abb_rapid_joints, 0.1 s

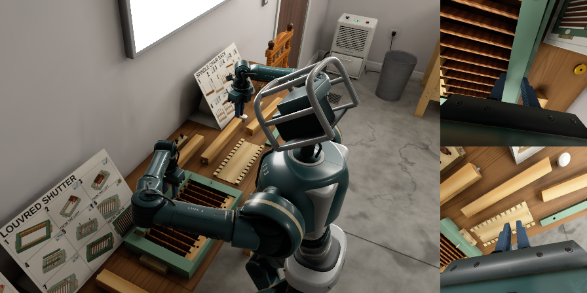R joints 116 76 -106 103 -82 97 -138, 412 -409 184, 1 0 -100, -26 -97 0, 13. L joints 95 21 -101 90 -85 79 -22, 474 45 82, 0 -3 -100, 100 0 0, 32. Torso joints 378. Base. Camera -104 829 1075, 34 -70 -63, -89 -46 3
T_ROB_R: MoveAbsJ [116.1,76.1,-106.0,103.1,-81.9,97.4,-138.1], vmax, fine, tool0;
T_ROB_R: g_MoveTo 12.8;
T_ROB_L: MoveAbsJ [95.1,20.8,-100.9,90.2,-84.7,79.1,-21.6], vmax, fine, tool0;
T_ROB_L: g_MoveTo 31.9;
Set_torso [377.9];
Set_base [0.0,0.0,0.0];

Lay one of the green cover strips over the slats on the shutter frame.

T_ROB_L: MoveAbsJ [95.0,20.7,-101.0,89.9,-84.8,79.0,-21.7], vmax, fine, tool0;
T_ROB_L: g_MoveTo 0.0;
Set_base [-0.2,-0.1,0.0];
